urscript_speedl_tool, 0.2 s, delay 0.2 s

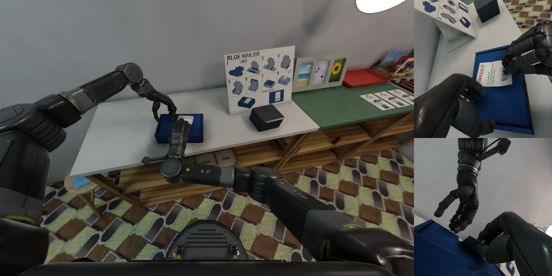R -118 448 426, 5 53 85, 3 -85 53, 0, tips 15 42 124, 21 52 125, 3 52 126, -13 48 122, -27 50 109. L -197 448 483, -10 98 -18, -85 -18 -49, 50, tips 15 -14 124, 21 -79 125, 4 -79 125, -12 -80 122, -27 -82 109. Base. Head 0 48. Camera 1357, 0 78 63, 100 0 0

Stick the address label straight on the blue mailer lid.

speedl(in_tool([0.000, 0.051, 0.008, 0.00, -0.09, 0.10]), a=5) # right
rq_move(254) # right
set_thumb([0.000, 0.000, 0.000]) # right
set_index([0.000, 0.000, 0.000]) # right
set_middle([0.000, 0.000, 0.000]) # right
set_ring([0.000, 0.000, 0.000]) # right
set_little([0.000, 0.000, 0.000]) # right
speedl(in_tool([-0.004, -0.006, 0.046, -0.01, -0.01, 0.00]), a=5) # left
rq_move(124) # left
set_thumb([0.000, 0.000, 0.000]) # left
set_index([0.000, 0.000, 0.000]) # left
set_middle([0.000, 0.000, 0.000]) # left
set_ring([0.000, 0.000, 0.000]) # left
set_little([0.000, 0.000, 0.000]) # left
set_base([0.000, 0.000, 0.00])
set_head([0.00, 0.00])
